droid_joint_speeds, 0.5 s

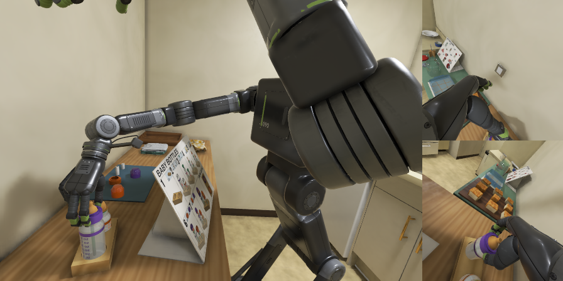R joints 75 6 -80 44 97 -56 -42, 599 38 968, 0 0 -100, 32 95 0, 44, tips 15 18 124, 24 76 125, 6 77 125, -10 43 56, -22 42 51. L joints 87 35 -35 102 49 -103 107, 545 191 1405, 54 -61 -58, -69 -71 12, 96, tips 15 12 123, 21 -106 124, 4 -106 125, -13 -107 122, -28 -104 102. Torso joints 391. Base. Camera 474 530 1300, -33 -91 -26, -94 32 9

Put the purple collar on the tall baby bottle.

[0.09, 0.11, -0.32, 0.61, -1.23, 0.08, 2.42, 0.70, 0.000, 0.000, 0.000, 0.000, 0.000, 0.000, 0.000, 0.000, 0.000, 0.000, 0.000, 0.000, 0.000, 0.000, 0.000, 0.00, 0.00, 0.00, -0.01, 0.00, 0.00, -0.01, 0.00, 0.000, 0.000, 0.000, 0.000, 0.000, 0.000, 0.000, 0.000, 0.000, 0.000, 0.000, 0.000, 0.000, 0.000, 0.000, -0.002, 0.000, 0.000, 0.000]
